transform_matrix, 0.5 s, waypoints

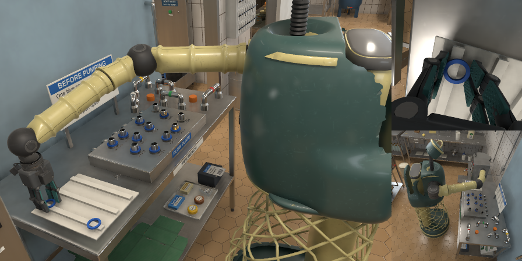R 786 299 26, -1 0 -100, -19 -98 0, 37. Base. Camera 51 925 750, 27 -81 -51, -96 -28 -6
matrix: 0.982 -0.191 -0.008 0.786 -0.191 -0.982 -0.001 0.299 -0.008 0.003 -1.000 0.026; gripper: 0.037
base: 0.000 0.000 0.000

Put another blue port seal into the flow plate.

matrix: 0.982 -0.191 -0.006 0.786 -0.191 -0.982 -0.001 0.299 -0.006 0.002 -1.000 0.044; gripper: 0.035
